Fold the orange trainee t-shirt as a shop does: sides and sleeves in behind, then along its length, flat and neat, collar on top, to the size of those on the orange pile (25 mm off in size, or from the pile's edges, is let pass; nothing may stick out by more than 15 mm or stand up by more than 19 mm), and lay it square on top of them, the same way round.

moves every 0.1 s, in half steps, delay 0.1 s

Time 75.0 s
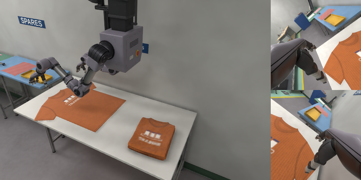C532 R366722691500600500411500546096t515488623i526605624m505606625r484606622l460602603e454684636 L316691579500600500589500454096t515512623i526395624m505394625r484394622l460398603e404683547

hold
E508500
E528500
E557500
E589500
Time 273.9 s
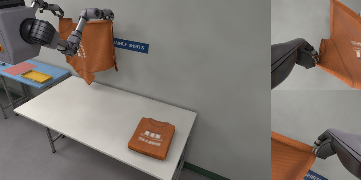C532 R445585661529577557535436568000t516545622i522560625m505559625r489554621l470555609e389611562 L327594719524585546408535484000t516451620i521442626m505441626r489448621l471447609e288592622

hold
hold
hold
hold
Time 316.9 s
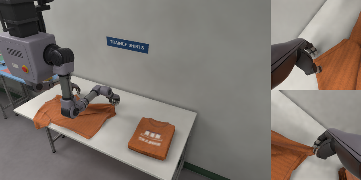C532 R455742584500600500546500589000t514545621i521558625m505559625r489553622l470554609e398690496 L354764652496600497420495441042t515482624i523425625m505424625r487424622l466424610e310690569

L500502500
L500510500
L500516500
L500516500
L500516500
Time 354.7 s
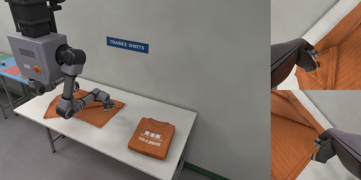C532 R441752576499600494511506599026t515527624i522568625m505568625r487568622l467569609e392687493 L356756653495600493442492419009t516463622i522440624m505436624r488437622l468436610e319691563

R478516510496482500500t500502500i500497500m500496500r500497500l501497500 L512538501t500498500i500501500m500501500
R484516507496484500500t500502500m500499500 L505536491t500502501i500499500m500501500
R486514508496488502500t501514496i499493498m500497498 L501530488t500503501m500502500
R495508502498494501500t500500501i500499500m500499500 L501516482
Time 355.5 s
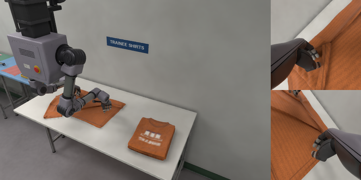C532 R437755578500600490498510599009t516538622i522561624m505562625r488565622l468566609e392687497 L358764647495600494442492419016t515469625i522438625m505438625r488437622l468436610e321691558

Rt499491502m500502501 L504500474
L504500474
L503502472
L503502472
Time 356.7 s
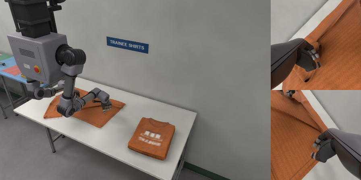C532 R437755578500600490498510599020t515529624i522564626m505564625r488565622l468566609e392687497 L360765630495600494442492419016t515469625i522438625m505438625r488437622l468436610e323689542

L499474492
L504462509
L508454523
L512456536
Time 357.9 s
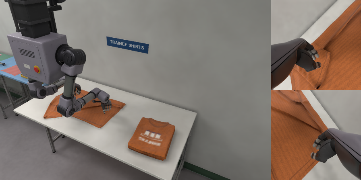C532 R437755578500600491496509600021t515529624i522565626m505565625r488565622l468566609e392688497 L364752638496600495439493421017t515469625i522437625m505438625r488437622l468436610e326690547

R501502508504496500500i500501500 L519502527505514496500i500499500
R502502510504496500500t500499500m500501500 L521502528505514496500t500501500i500499500m500499500r500499500l500499500
R501504513504494500500t500499500i500501500r500501500l500501500 L525500532505516496500i500499500m500499500r500499500l500499500
R500506511504492500500 L527500532503518497500t500501500i500499500m500498500r500499500l500498500
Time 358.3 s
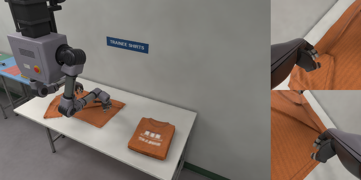C532 R437756581501600494493506600023t515528624i522566626m505566626r488566622l468567609e394688498 L369753645498600499430498428019t515470625i522436625m505436625r488436622l468435610e327690554

R500506509504492500500 L529502531503518497500i500499500m500499500r500499500
R500506509504492500500 L531502530503516497500t500501500i500499500m500499500r500499500
R499506512503492501500 L535502528501516497500t500501500i500499500r500499500
R500506511503490501500 L543506527500516500500t500501500i500499500m500499500r500499500l500499500
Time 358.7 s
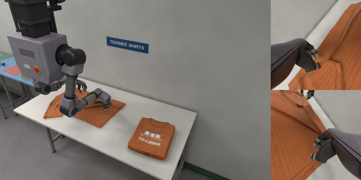C532 R437757583501600497487503599023t515528624i522566626m505566626r487567622l468567609e396689499 L375753651500600500422500438021t515471625i522435625m505435625r488435622l468434610e329690563

R498506510504490500500 L550508524500516500500t500501500
R498508505504490500500 L553510516500514500500t500501500i500499500m500499500r500499500
R496510506503490501500 L546514510500512500500
R499512507501492502500 L538518507
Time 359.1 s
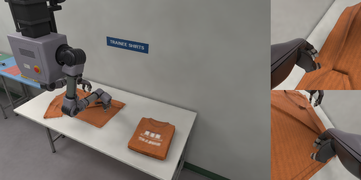C532 R437759585501600499479501598023t515528624i522566626m505566626r487567622l468567609e398689500 L386756655500600500415500447023t515472625i522434625m505434625r487434622l468433610e337687572

R499514507 L528520505502504499500
R499518503 L516526502
R498522501 L508530499
R500514500 L502520499
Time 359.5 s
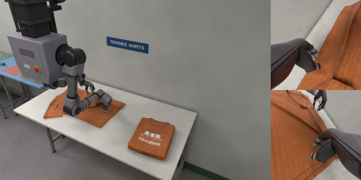C532 R436763586500600499477500597023t515528624i522566626m505566626r487567622l468567609e400690501 L390761656500600500414500449024t515472625i522434625m505434625r487433622l468433610e339686575

hold
R500500500 L500502500
hold
L500500500
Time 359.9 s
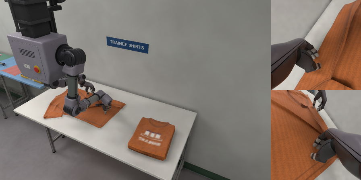C532 R436764586500600499477500597023t515528624i522566626m505566626r487567622l468567609e400690501 L391762656500600501414500448024t515472625i522434625m505434625r487433622l468433610e340686576

L500500500
R500506500 L500506500
R500510500 L500514500
R500508500 L500516500
R500506500 L500516500
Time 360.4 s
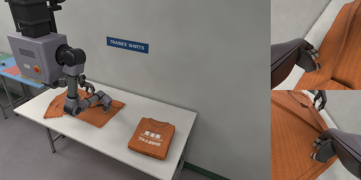C532 R436765586500600500478500597023t515528624i522566626m505566626r487567622l468567609e400690502 L391764656500600501414500448024t515472625i522434625m505434625r487433622l468433610e340686577

R500504500 L500512500
R500504500 L500510500
L500508500
hold
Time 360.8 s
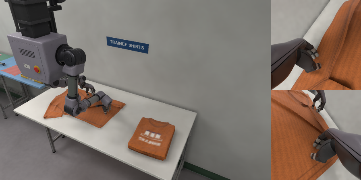C532 R436766586500600499478500597023t515528624i522566626m505566626r487567622l468567609e400690502 L391766656500600501414501448024t515473625i522434625m505434625r487433622l468433610e340685578

L499502498
R500502500
hold
Lt500500499
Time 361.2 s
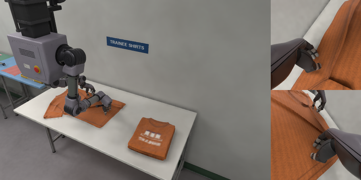C532 R436766586500600500478500597023t515528624i522566626m505566626r487567622l468567609e401690502 L391766656500600501414500448024t515473624i522434625m505434625r487433622l468433610e340685578

hold
R499502498
R502502495 Lm500499501
R502502490
R501500488 L499504498t500498500i500501500m500501500r500503500l501503500
R500500489 Lt500494499i500504499m500502499r501506500l501506500
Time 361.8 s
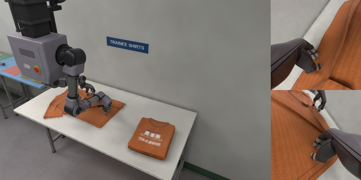C532 R437767584500600499477501597023t515528624i522566626m505566626r487567622l468567609e401690500 L391766656500600501414501448024t515473624i522434625m505434625r487433622l468433610e340685578

R501502488 Lt501491498i500505499m500502499
R501502487
R501502487 Lt500497500i500502500m500501500r500502500l500502500
R501502487 Lt500502501r500502500
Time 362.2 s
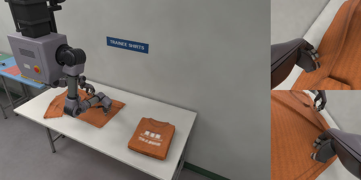C532 R437767582500600500478500597024t515528624i522566626m505566626r487567622l468567609e401690498 L391767656500600501414501448013t516465622i522438624m505436624r488439622l469439610e340685578

R501502488 Li500499500
R501502487 L499504498t500503501i500500501r500502500l500502500
R501502487 Lm500500501
R501502487 Lt499503501
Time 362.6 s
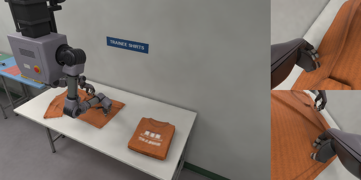C532 R437767580500600500478500597024t515528624i522566626m505566626r487567622l468567609e401689496 L391767656500600501414501448015t516467623i522438625m505437624r488441622l469440610e340685578

R501502487 Lm500500501r500501500
R501502487i500500499 Lt500501501m500501501r500502500l500501500
Rm500500499 Lm500501500
L497504497l500502500
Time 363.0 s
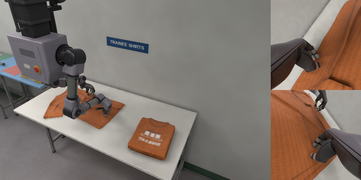C532 R437767577500600500478500597024t515528624i522567625m505567626r487567622l468567609e401689494 L391767656500600501414501448015t515469624i522439625m505438625r488443622l470442610e340685578

Li500501500m500501500r500502500
R499502498i500501500r500499500l500499500
Rt500505499i500499500m500499500r500495500l501496500 Ll500501500
Rt501510498i500496500m500498500 Lt499500500m500501500
R499498498t501511497i500495499m500497499r500497500 L497500499
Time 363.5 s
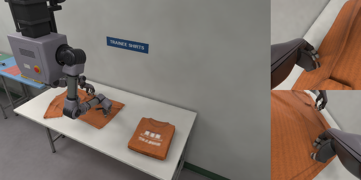C532 R438767577500600500478500597022t515530624i522567625m505566625r488564622l468565609e401689494 L391767656500600501414501448014t515468624i522440625m505439625r489445622l470443610e340685578

R499486498500502500500t501505499i500497499m500499500r500501500l500500499 L497482497498500501500t500501500i500499500m500499500r500498500l500498500
R502470499502504499500t500494501i500501500m500502500r500504500l499503500 L497464497i500498500r500495500l499495500
R503462501502508499500t499488503i500505501m500504501r499506500l499506500 L496454500498498501500t500504500i501494500m500494500r499490500l499493500
R503462501500510500500m500503501r500504500l499504500 L494456501t500501500i500498500m500498500r499494500l499494500
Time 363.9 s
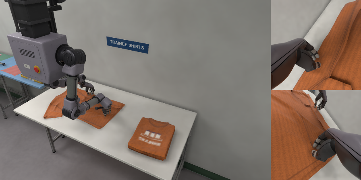C532 R438763577500600500480500598016t516534623i522564624m505566624r488565622l468565609e400688492 L390761655500600500414500448016t515469624i522438625m505438625r488442622l469441610e339686575

R506468504500514500500t499492501i500504501m500503501r500504500l499504500 L480462496500496500500t500503500i500496500m500496500r499493500l499494500
R512472508503518501500t500497500i500501500m500501500r500501500l500501500 L466472489500494500500t500501500i500499500m500499500r500497500
R518476512503522501500t500496500i500503500m500503500r500503500l499503500 L447480480498490501500t500505500i500495500m500496500r500495500l499494500
R527478516502526499500t500499500i500501500m500501500r500501500l500501500 L433480473500488500500t500501500i500499500m500499500r500499500l500498500
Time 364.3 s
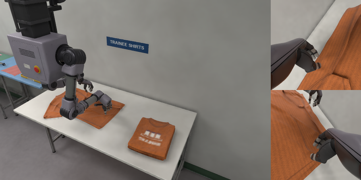C532 R440756578500600501491499600029t515525624i522568625m505569625r487569622l467570609e398688491 L385754654500600500416500445022t515472624i522434625m505434625r488434622l468434610e335688568

R529484520504526498500t500497500i500504500m500503500r500503500l499503500 L424486466500486500500t500504500i500496500m500496500r500496500l499496500
R530488517504526498500i500502500m500501500r500501500l500501500 L423490460500484500500t500501500i500499500m500499500r500499500l500499500
R526492515502526499500t500497500i500503500m500503500r500503500l499503500 L430496461498484501500t500505500i500496500m500495500r500496500l499496500
R524494514502524499500i500501500m500501500r500501500l500501500 L436500461498486501500t500502500i500499500m500499500r500499500l500499500
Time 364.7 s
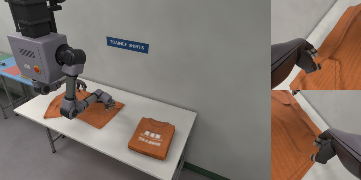C532 R446753582500600503511497599034t515522624i523572625m505571625r487572622l467572609e398688494 L369751646500600500423500436029t515475624i522431625m505431625r487431622l467430610e323691556

R521498513502522499500t500498500i500502500m500502500r500502500l499502500 L442500463500488500500t500505500i500496500m500496500r500496500l499496500
R520498511502520499500 L444500459500488500500t500501500i500499500m500499500r500499500l500499500
R519498509502520499500t500498500i500502500m500502500r500502500l500502500 L447502460500488500500t500503500i500496500m500497500r500496500l499497500
R517498508502518499500 L450502461500488500500t500501500i500499500m500499500r500499500l500499500
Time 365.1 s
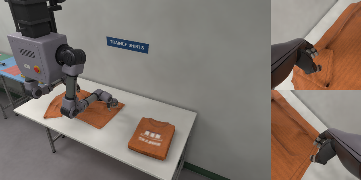C532 R451752584501600505527495596038t515520624i523574625m505573625r487574622l466574609e397689496 L356750638500600500430500429036t515479624i523428625m505428625r487428622l467427610e313690545

R514500507502516499500 L455500463500488500500t500503500i500497500m500497500r500497500l499497500
R514500507501514497500t500499500i500501500m500501500r500501500l500501500 L460500465498490501500t500502500i500499500m500499500r500499500l500499500
R511500506501512497500 L466500469498492501500t500502500i500498500m500498500r500498500l500498500
R509500505502508499500 L474500476500494500500
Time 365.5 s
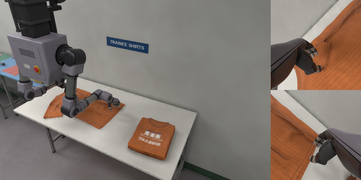C532 R454752586502600505538494592041t515519624i523575625m505575625r487575622l466575609e397689498 L347751630500600499436499423040t515481624i523425625m505426625r487425622l466425610e305688537

R504500500 L485500485500496500500
hold
hold
hold
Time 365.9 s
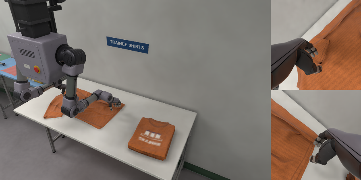C532 R455752586502600506541494591042t515519624i523575625m505575625r487575622l466576609e397689498 L344750627500600499438500422042t515481624i523424625m505425625r487424622l466424610e304687535

R500500500 B499500500
B492501500
B480502500
B467503500
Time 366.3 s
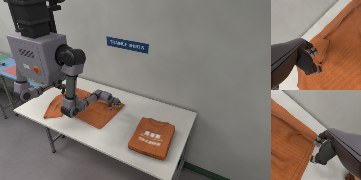C532 R453751584502600506540493591042t515519624i523575625m505575625r487575622l466576609e395689495 L342750625500600499438500422042t515481624i523424625m505424625r487424622l466424610e302687532

B455504500
R498502496500502500500 L498502496 B446505501
B440505501
B440505500
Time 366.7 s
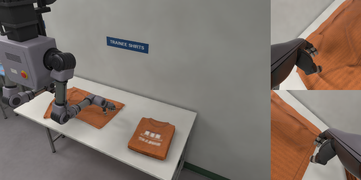C532 R441752564502600506541494591042t515519624i523575625m505575625r487575622l466576609e383689476 L330751605500600499438499422042t515481624i523424625m505424625r487424622l466424610e290687513

B441505500
B447504500
R502498504 B454504500
B466503500
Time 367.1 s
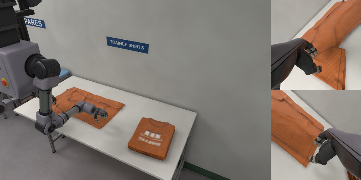C532 R428752543502600506541494591042t515519624i523575625m505575625r487575622l466576609e371689456 L317751585500600499438499422042t515482624i523424625m505424625r487424622l466424610e277687492

B478502501
hold
hold
hold
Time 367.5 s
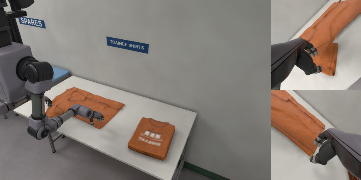C532 R425752539502600506541493591042t515519624i523575625m505575625r487575622l466576609e368689451 L314751580500600499438499422042t515482624i523424625m505424625r487424622l466424610e274687488

hold
hold
hold
hold
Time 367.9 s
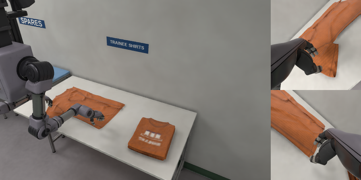C532 R425752540502600506541494591042t515519624i523575625m505575625r487575622l466576609e368689452 L314751581500600499438499422042t515482624i523424625m505424625r487424622l466424610e275687488

hold
R501504502 L498504495t500499500r500501500l500501500
R504508505 L498510490i500501500m500501500
R505510507 L499514487502498499500
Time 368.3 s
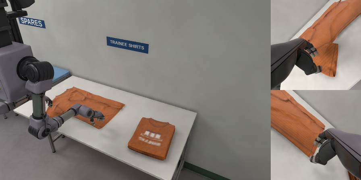C532 R426753540502600506541494591042t515519624i523575625m505575625r487575622l466576609e369689452 L314752580500600499438499422041t515481624i523424625m505425625r487425622l466424610e274687487

R508514508 L498516486
R508516508 L496520486502498499500
R505520507498500501500 L496522486502496499500
R503522507 L497526488
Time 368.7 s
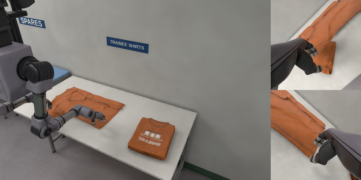C532 R427756542502600505541494591042t515519624i523575625m505575625r487575622l466576609e371690454 L313756577501600501440501420040t515481624i523425625m505425625r487425622l466425610e275686484

R504524505 L498526490502498499500
R503524503 L499524492502498499500
R502522504 L499524494502498499500
R501520502 L500522496502498499500
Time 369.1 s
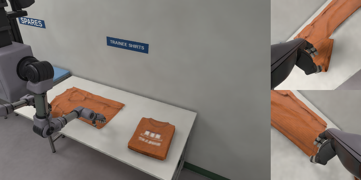C532 R428761543502600505541495591042t515519624i523575625m505575625r487575622l466576609e373690456 L313761575501600502441502419040t515481624i523425625m505425625r487425622l466425610e275685483

R501518502 L499516498
R500510500 L499510498
hold
hold
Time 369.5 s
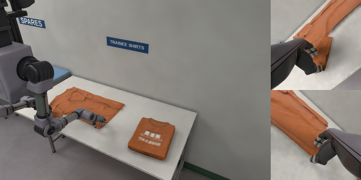C532 R428764543502600505541495591042t515519624i523575625m505575625r487575622l466576609e373690456 L313764575501600502441503419040t515481624i523425625m505425625r487425622l466425610e275686484

R500500500
R500502500 L500502500
R500508500 L500508500
R500516500 L500516500
R500518500 L500516500
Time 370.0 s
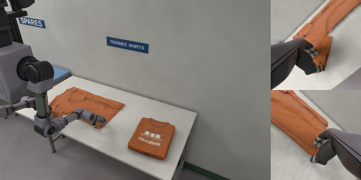C532 R428765543502600505541495591042t515519624i523575625m505575625r487575622l466576609e374690457 L313765575501600502441503419040t515481624i523425625m505425625r487425622l466425610e275686484

R501516502 L500516500
R501514502 L500514500
R499516498497500499500 L500514500
R498512496 L499512498
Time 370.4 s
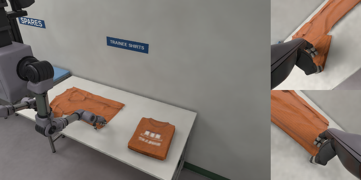C532 R428767543502600505541495591044t515516624i523575625m505575625r487575622l466576609e374690458 L313767575501600502441502419042t515482624i523425625m505426625r487425622l466425610e276686485

R498508495500500500500 L498508496t500499500i500501500r500501500
R498506495t500503500 L498506496t500494500i500503500m500501500r500505500l501504500
L498504496501500497500t500490499i500505499m500502500r501506500l501506500
Lt501488498i500506499m500503499
